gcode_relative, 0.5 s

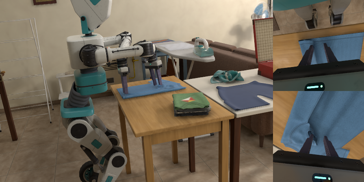R 500 34 27, 15 -5 -99, -46 88 -11, 43. L 256 -20 27, 0 -13 -99, 1 99 -13, 43. Base. Camera -39 -1706 582, 20 93 -31, 97 -24 -9

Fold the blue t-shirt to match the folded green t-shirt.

T1 G91 G1 X-5.2 Y13.2 Z7.7 A2.8 B-2.1 C-5.6 S40.1
T2 G91 G1 X4.0 Y29.7 Z7.0
